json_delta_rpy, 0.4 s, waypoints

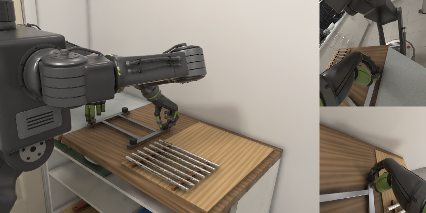R 547 -77 32, -1 0 -100, 88 -48 -1, 17, tips 7 31 123, 24 61 125, 6 65 125, -10 40 60, -21 40 54. L 382 155 33, 0 -1 -100, 75 66 0, 17, tips 21 -31 124, 23 -63 125, 5 -63 125, -10 -40 61, -21 -40 55. Base. Camera -285 -731 524, 72 59 -37, 65 -76 4

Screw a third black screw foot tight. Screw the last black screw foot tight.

{"right": {"position": {"x": -0.5, "y": -0.6, "z": 1.2}, "rotation": {"roll": -0.2, "pitch": -0.2, "yaw": -6.2}, "grip": 0.02, "thumb": {"thumb_x": 15.2, "thumb_y": 15.3, "thumb_z": -3.1}, "index": {"index_x": -0.8, "index_y": -4.0, "index_z": -1.0}, "middle": {"middle_x": -0.9, "middle_y": -6.8, "middle_z": -2.8}, "ring": {"ring_x": 0.0, "ring_y": 1.2, "ring_z": -2.2}, "little": {"little_x": -0.2, "little_y": 1.5, "little_z": -2.3}}, "left": {"position": {"x": -0.5, "y": 0.4, "z": -0.1}, "rotation": {"roll": -0.1, "pitch": 0.1, "yaw": -6.0}, "grip": 0.01, "thumb": {"thumb_x": -7.3, "thumb_y": -22.1, "thumb_z": -7.9}, "index": {"index_x": -1.2, "index_y": 12.9, "index_z": -4.0}, "middle": {"middle_x": 0.0, "middle_y": 9.1, "middle_z": -3.8}, "ring": {"ring_x": 0.0, "ring_y": -1.0, "ring_z": -3.6}, "little": {"little_x": -0.4, "little_y": -0.8, "little_z": -3.1}}, "base": {"forward": 0.1, "left": 0.0, "turn_left": 0.0}}
